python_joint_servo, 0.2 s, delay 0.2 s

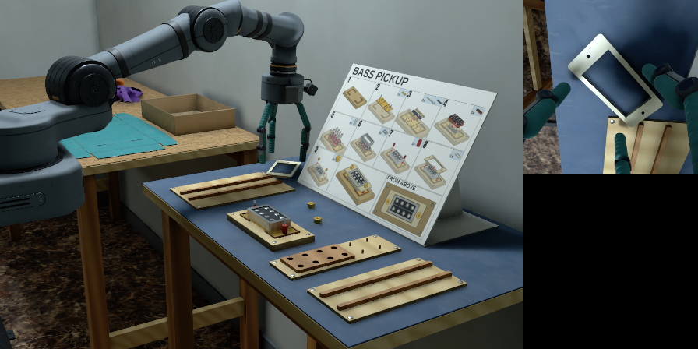R joints -29 17 65 39 -27 94 114, 682 178 38, -5 0 -100, 75 -66 -4, 102. Torso joints 732. Base. Camera -88 -1172 493, 45 84 -31, 88 -47 -1
arm.servo_j([-0.499, 0.298, 1.142, 0.679, -0.477, 1.640, 1.995])
arm.gripper.move(0.102)
torso.move(0.732)
base.move(0.000, 0.000, 0.000)

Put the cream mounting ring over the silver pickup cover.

arm.servo_j([-0.534, 0.341, 1.168, 0.712, -0.448, 1.555, 2.023])
